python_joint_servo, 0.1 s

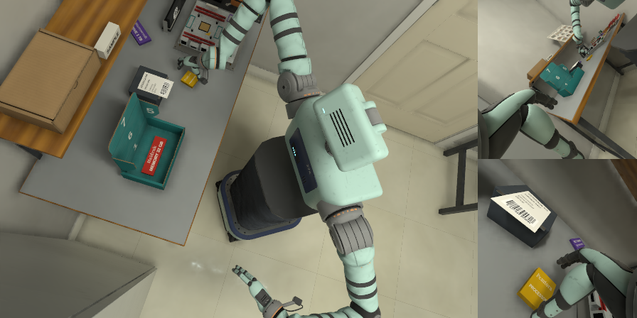R joints 23 116 -54 131 51 -59 131, 346 -494 870, 0 0 -100, 70 -72 0, 81, tips 13 -10 103, 18 87 105, 3 89 105. L joints -13 55 26 128 130 -75 -30, 345 301 954, 26 -36 -89, -40 80 -44, 81, tips 13 11 103, 18 -89 104, 4 -89 106. Torso joints 226. Base. Camera 526 169 1961, -25 -24 -94, -95 25 19
right.servo_j([0.397, 2.017, -0.939, 2.282, 0.890, -1.024, 2.281])
right.gripper.move(0.081)
right.move_thumb(0.013, -0.010, 0.103)
right.move_index(0.018, 0.087, 0.105)
right.move_middle(0.003, 0.089, 0.105)
left.servo_j([-0.225, 0.959, 0.460, 2.227, 2.277, -1.309, -0.531])
left.gripper.move(0.081)
left.move_thumb(0.013, 0.011, 0.103)
left.move_index(0.018, -0.089, 0.104)
left.move_middle(0.004, -0.089, 0.106)
torso.move(0.226)
base.move(0.000, 0.000, 0.000)

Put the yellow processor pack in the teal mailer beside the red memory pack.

right.servo_j([0.395, 2.008, -0.940, 2.280, 0.883, -1.029, 2.286])
right.move_thumb(0.013, -0.005, 0.104)
right.move_index(0.018, 0.085, 0.105)
right.move_middle(0.003, 0.086, 0.105)
left.move_thumb(0.012, 0.010, 0.103)
left.move_index(0.018, -0.089, 0.105)
